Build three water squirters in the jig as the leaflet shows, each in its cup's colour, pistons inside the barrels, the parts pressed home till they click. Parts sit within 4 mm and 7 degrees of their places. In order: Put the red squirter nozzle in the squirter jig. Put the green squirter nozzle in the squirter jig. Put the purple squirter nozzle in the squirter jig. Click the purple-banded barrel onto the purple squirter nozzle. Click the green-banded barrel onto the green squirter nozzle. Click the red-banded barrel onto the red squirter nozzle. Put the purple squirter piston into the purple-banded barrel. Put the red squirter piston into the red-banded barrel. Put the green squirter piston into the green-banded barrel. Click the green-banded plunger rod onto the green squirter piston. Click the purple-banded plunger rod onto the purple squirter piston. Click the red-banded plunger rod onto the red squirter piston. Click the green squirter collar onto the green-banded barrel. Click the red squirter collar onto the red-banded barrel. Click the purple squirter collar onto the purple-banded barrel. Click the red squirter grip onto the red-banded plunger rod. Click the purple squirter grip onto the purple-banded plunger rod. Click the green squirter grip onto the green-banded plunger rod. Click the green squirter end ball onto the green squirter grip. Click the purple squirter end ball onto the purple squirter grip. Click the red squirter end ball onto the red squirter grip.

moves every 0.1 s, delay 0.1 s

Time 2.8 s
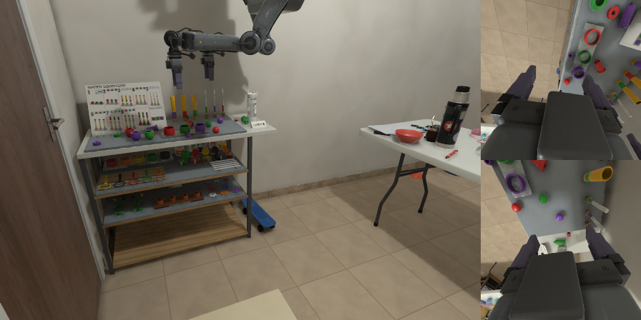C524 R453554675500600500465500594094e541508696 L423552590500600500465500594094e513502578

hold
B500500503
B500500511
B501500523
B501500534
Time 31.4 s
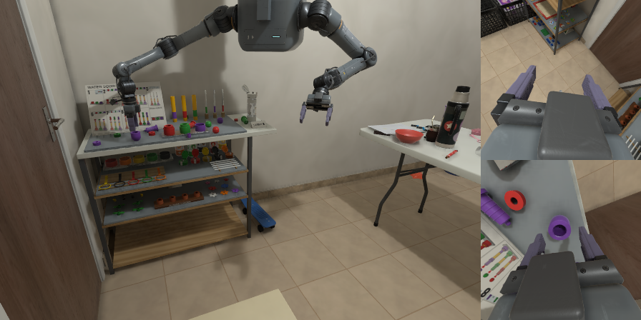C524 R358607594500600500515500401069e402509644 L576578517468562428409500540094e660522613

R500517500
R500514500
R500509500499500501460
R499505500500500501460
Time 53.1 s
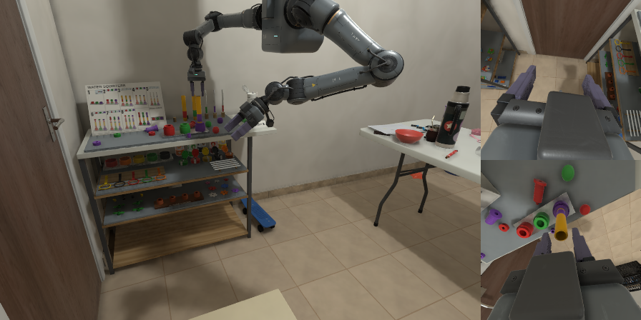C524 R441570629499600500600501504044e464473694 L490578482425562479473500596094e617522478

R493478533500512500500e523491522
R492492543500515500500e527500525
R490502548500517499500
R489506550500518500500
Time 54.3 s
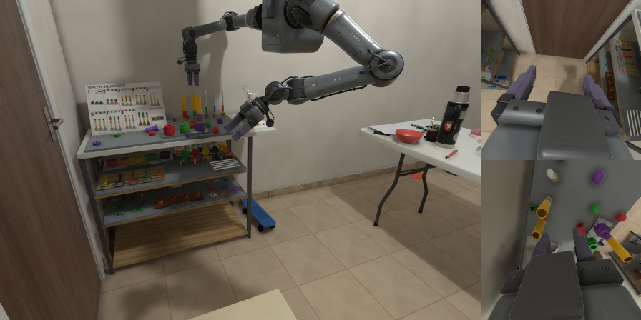C524 R426565688501600499577499436047e489473715 L490578482425562479473500596094e617522478

R496523518500505501500
R498520508
R499514502
hold
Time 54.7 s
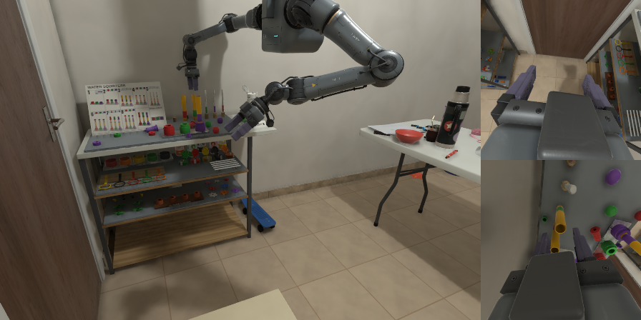C524 R424573697501600499570499428047e488475715 L490578482425562479473500596094e617522478

R500502499
hold
R500500500
hold
hold
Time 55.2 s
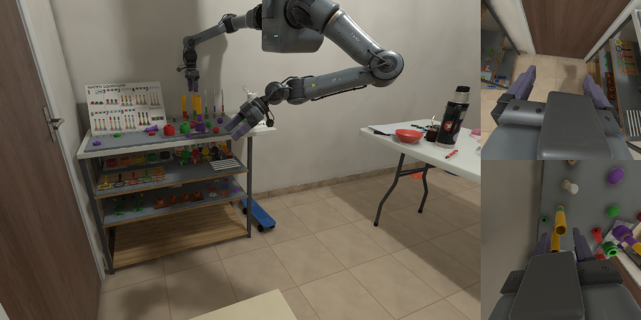C524 R424576697500600500570499429047e488475714 L490578482425562479473500596094e617522478

hold
R500504499
R501510499
R501518500501500500500
R501524500
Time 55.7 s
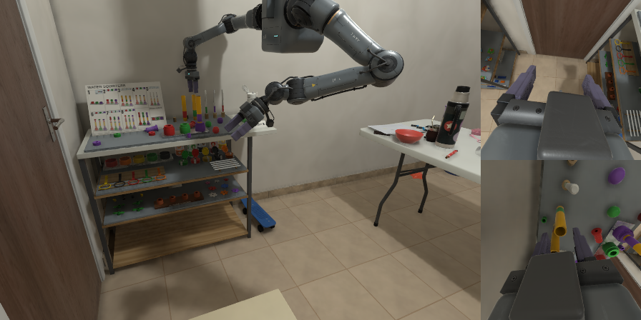C524 R424578697500600500570500429047e487476714 L490578482425562479473500596094e617522478

R501526500
R501525500
R500519500
R499511500500500500460
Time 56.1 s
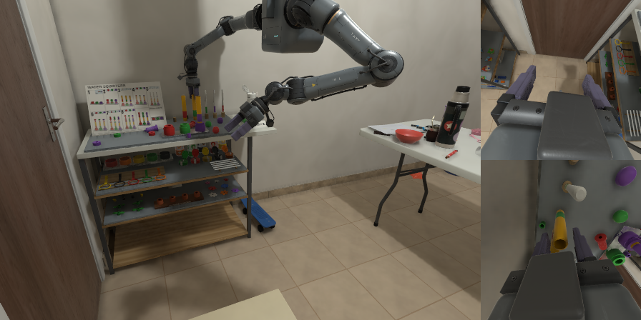C524 R424589697500600500570500429047e484478712 L490578482425562479473500596094e617522478

R500505500500500500460
R500502500500500501460
R500501501
hold
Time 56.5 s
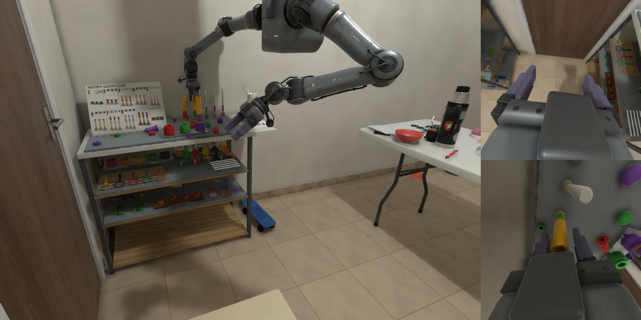C524 R424592697500600500570500429047e483479711 L489578482425562479473500596094e617522478

R500500500500500499469
hold
R500500500500500500500
R501500500
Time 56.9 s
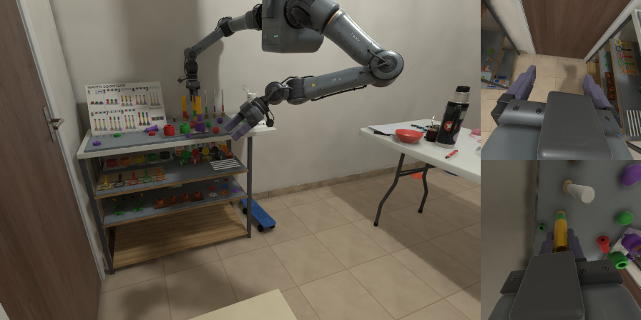C524 R424592697500600500570500429027e482480711 L490578482425562479473500596094e617522478

hold
hold
R500493500
R500485500
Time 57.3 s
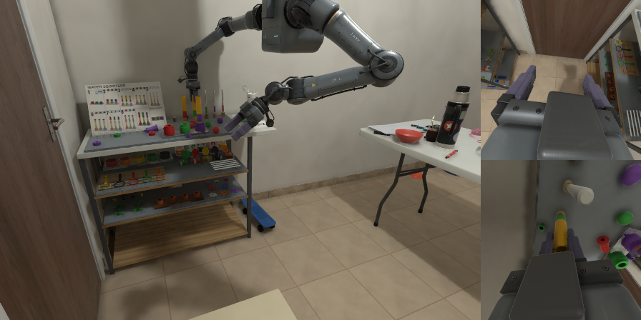C524 R424592697500600500570500428027e483480711 L490578482425562479473500596094e617522478

R500477500
R500473499
R500470496
R498470490
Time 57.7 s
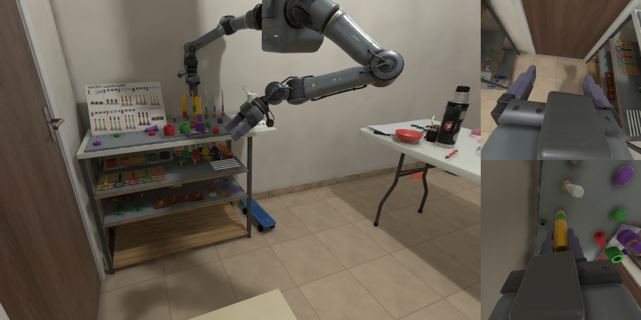C524 R424583697500600500570500428027e486477713 L490578482425562479473500596094e617522478

R497474475e497491498 Le500501500
R496480459
R495487450
R495492447
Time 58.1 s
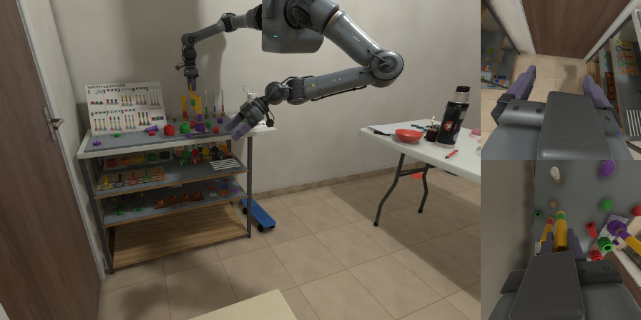C524 R423571686500600500570501429027e485474713 L490578482425562479473500596094e617522478

R495494446
R495494446
R495494446
R495494446e471494474
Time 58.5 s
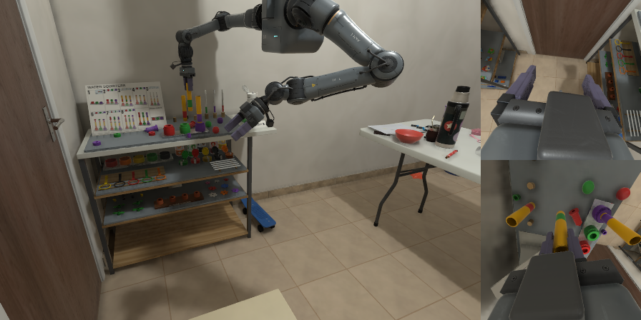C524 R422569666500600501570500428027e475473705 L490578482425562479473500596094e617522478

R495494446e471494472
R495494447e472496468
R496497448e473497466
R495501450499500500500e475493465
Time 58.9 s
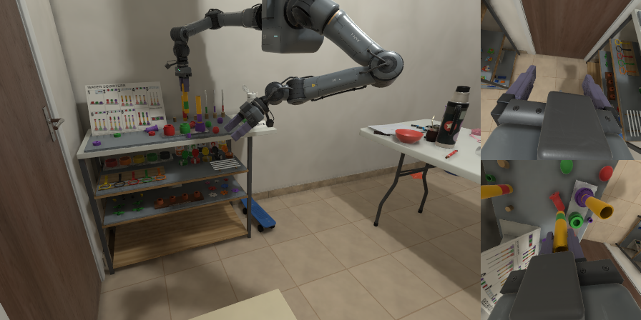C524 R421566638500600501570500428027e462471692 L489578482425562479473500596094e617522478

R496511463e481497471
R498518478
R500518490
R500513497
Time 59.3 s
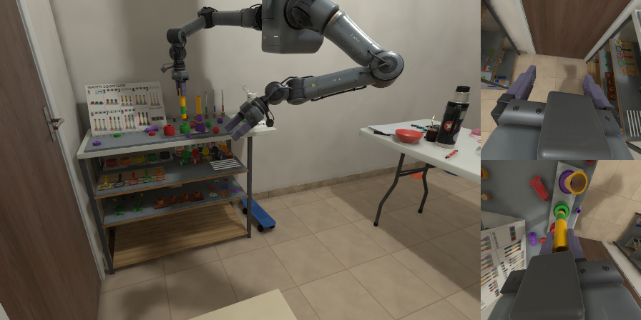C524 R420570622500600500570500428027e454470679 L489578482425562479473500596094e617522478

R499507501
hold
hold
hold
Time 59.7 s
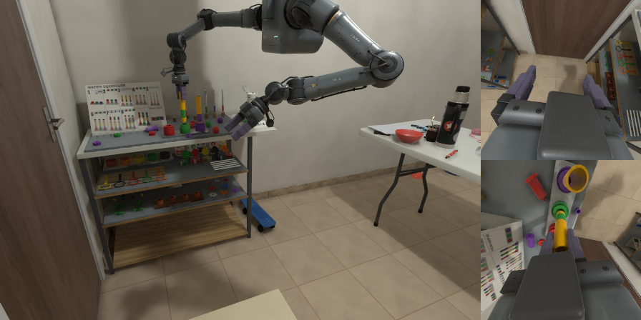C524 R420574621500600500570500428027e453472678 L490578482425562479473500596094e617522478

hold
R500504501
R500508502
R501509501
R500509500
R500509500
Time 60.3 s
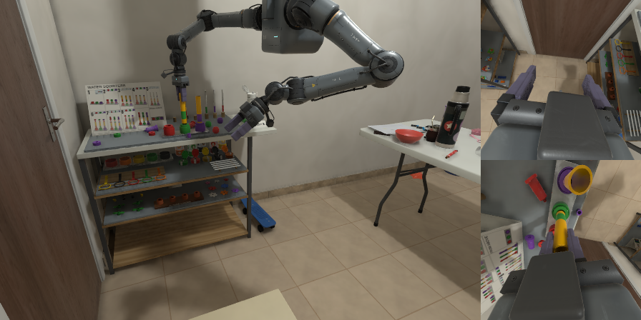C524 R420576622500600500570500428027e453474678 L490578482425562479473500596094e617522478

R500508500
R500509501
R501512501
R503515501
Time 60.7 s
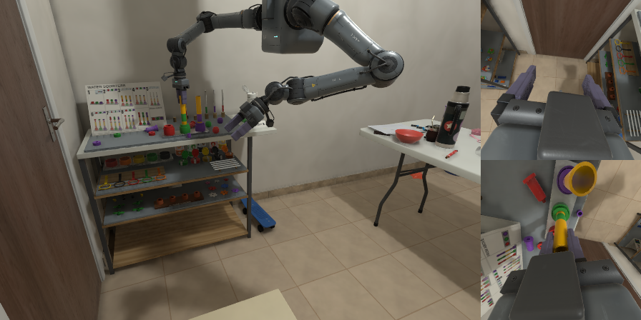C524 R420579621500600500570500429027e453475677 L490578482425562479473500596094e617522478

R504517502
R505519503
R507521504
R508521504
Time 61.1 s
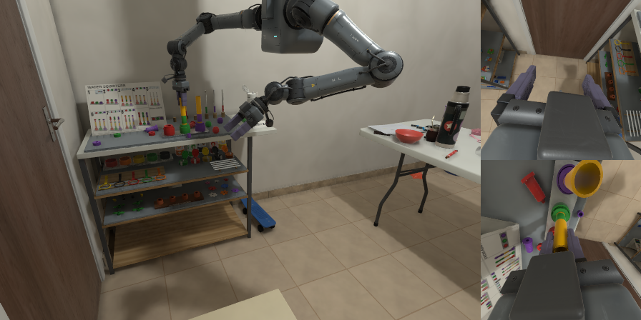C524 R420582621500600499570499428027e453477677 L489578482425562479473500596094e617522478

R507516503
R504506502
R501498500
R500494500
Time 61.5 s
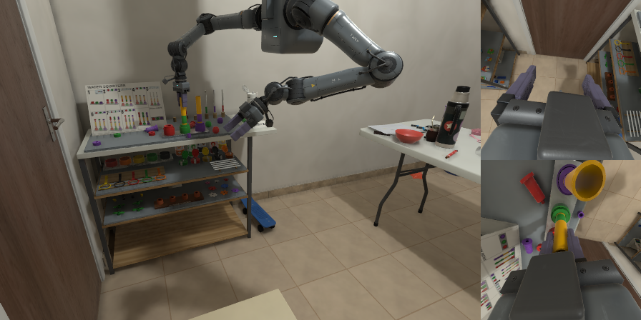C524 R420584622499600499570500428027e453478678 L489578482425562479473500596094e617522478

R498492499
R499491499
R500491500
hold
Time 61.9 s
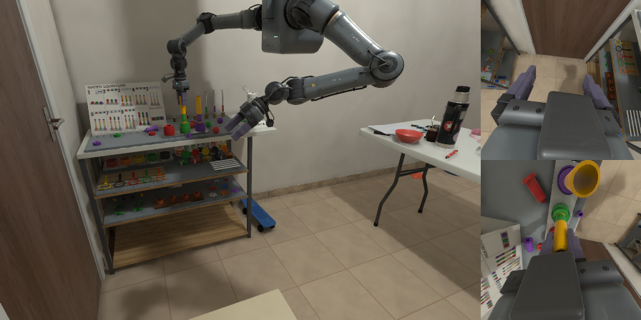C524 R420581622500600500570500428027e453476677 L489578482425562479473500596094e617522478

R500498500
hold
hold
R499500500
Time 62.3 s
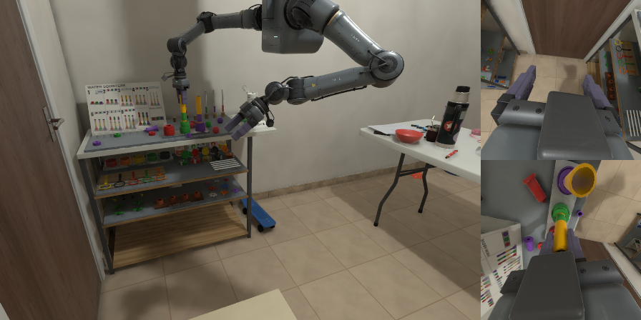C524 R420579622500600500570500428027e453476677 L490578482425562479473500596094e617522478

hold
hold
hold
R500504500
R500508500
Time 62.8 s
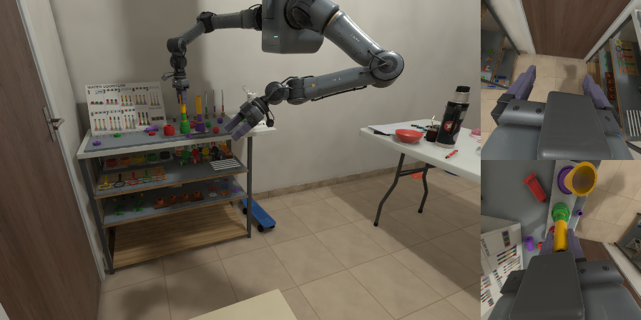C524 R420579622500600500570500428027e453476677 L490578482425562479473500596094e617522478

R501510500
R500509500500500500517
R500506500
hold
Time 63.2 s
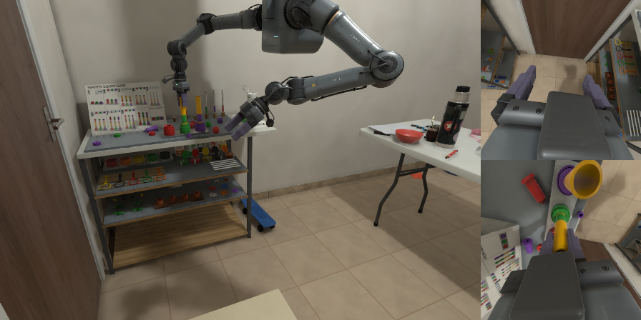C524 R420583622500600500570500428027e453478676 L490578482425562479473500596094e617522478

hold
hold
hold
R500494500e500492500
R500485500e499490501
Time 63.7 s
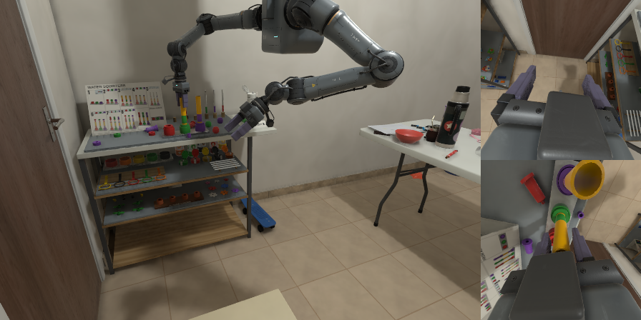C524 R420584621500600500570500428044e453478676 L490578482425562479473500596094e617522478

R499474500e501487506
R500466501500500500503
R499460503
R499459508500501499500
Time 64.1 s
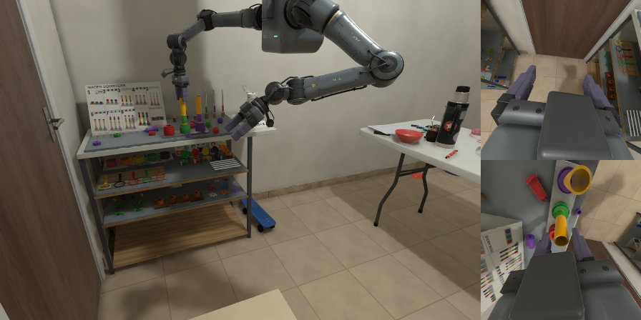C524 R420573622500600500570500428044e454472679 L490578482425562479473500596094e617522478

R497467520500502499500
R495479533500503500500e514482518
R494492543500504500500e517487522
R493501549500504500500e518499523
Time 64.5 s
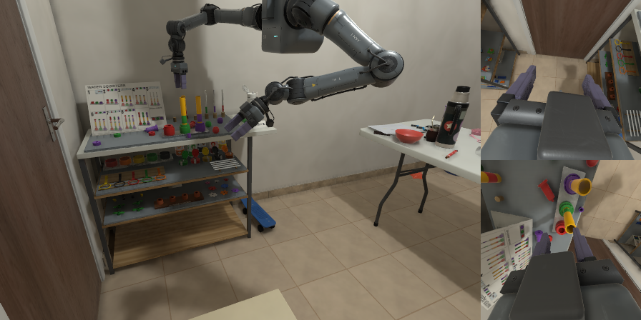C524 R418559630500600500568500426047e458464686 L490578482425562479473500596094e617522478

R494506552500505499500e519506524
R493507552501505500500e518505521
R492507551501504500500e517504519
R492507551500504500500
